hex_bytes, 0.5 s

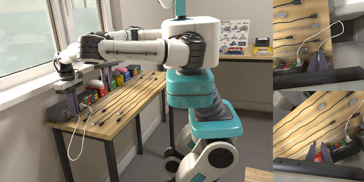R -187 378 1093, -4 99 11, -92 0 -38, 20. L -329 433 922, 0 100 1, -45 1 -89, 8. Base. Camera 471, -3 36 93, 100 9 0

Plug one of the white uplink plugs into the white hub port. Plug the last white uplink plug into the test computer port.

7FD7FE7FB800800800D857087FA80A7F0758809EE57F5804805
